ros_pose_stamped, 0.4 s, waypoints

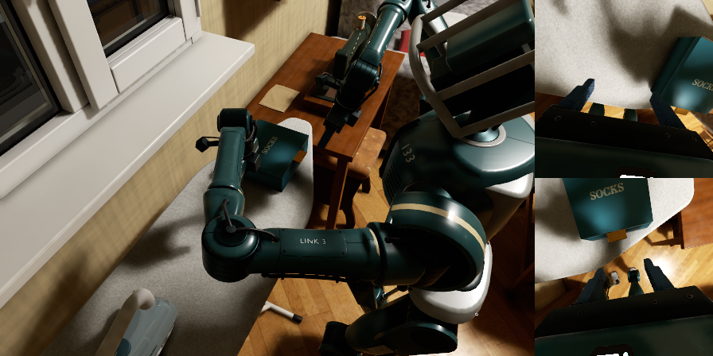R 333 -138 1055, 28 0 -96, -1 -100 0, 68. L 465 93 1027, 1 -9 -100, 8 -99 9, 98. Base. Camera 117 649 1762, 30 -60 -74, -89 -45 0
right_pose: {position: {x: 0.3327, y: -0.1376, z: 1.0549}, orientation: {x: 0.990, y: -0.004, z: 0.140, w: 0.001}}
right_gripper: {position: 0.0681}
left_pose: {position: {x: 0.4651, y: 0.0934, z: 1.0271}, orientation: {x: 0.998, y: 0.039, z: 0.003, w: 0.046}}
left_gripper: {position: 0.0981}
base: {forward: 0.0000, left: 0.0000, turn_left: 0.000}

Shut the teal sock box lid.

right_pose: {position: {x: 0.3310, y: -0.1382, z: 1.0590}, orientation: {x: 0.991, y: -0.003, z: 0.132, w: 0.004}}
left_pose: {position: {x: 0.4652, y: 0.0934, z: 1.0271}, orientation: {x: 0.998, y: 0.039, z: 0.003, w: 0.046}}
base: {forward: 0.0000, left: -0.0001, turn_left: 0.000}
